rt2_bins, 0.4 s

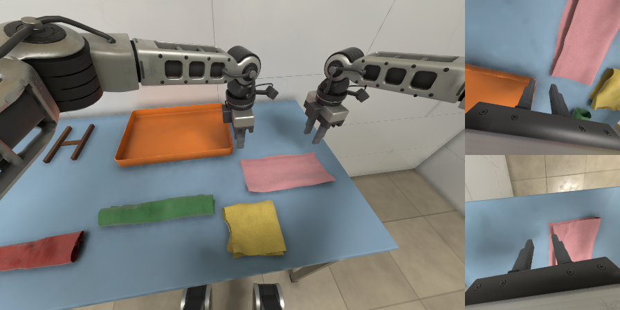R 530 -247 67, 0 0 -100, -96 -28 0, 37. L 496 -19 80, 0 0 -100, -99 -15 0, 29. Base. Head 0 49. Camera 118 0 442, 66 0 -75, 0 -100 0

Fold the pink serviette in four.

0 121 125 135 128 128 178 156 106 159 146 128 128 128 187 128 128 128 128 128
